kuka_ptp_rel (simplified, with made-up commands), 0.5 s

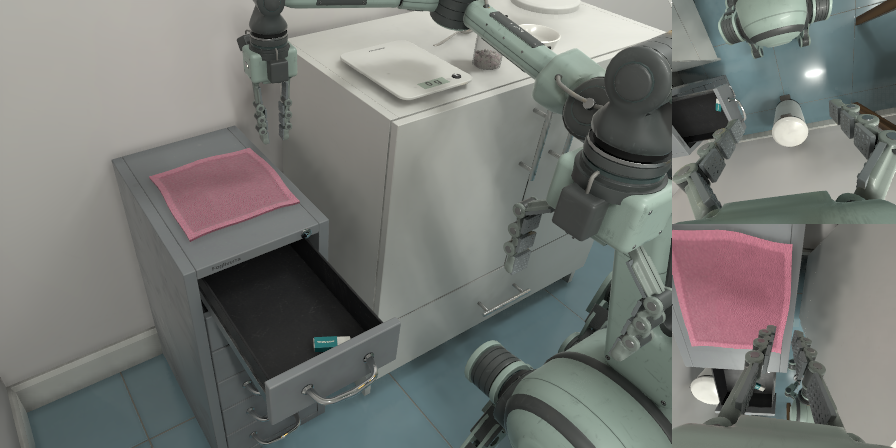R joints 34 102 -31 82 99 -95 -96, 382 -660 731, 0 0 -100, -99 13 0, 26. L joints 120 22 -85 104 121 -98 85, 407 -4 870, 0 0 -100, 0 100 0, 116. Torso joints 129. Camera 809 192 1283, -43 -64 -63, -84 54 2

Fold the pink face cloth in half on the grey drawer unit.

R: PTP_REL {A1 -0.16, A2 -0.77, A3 -0.42, A4 -1.79, A5 -0.95, A6 0.63, A7 -7.38}
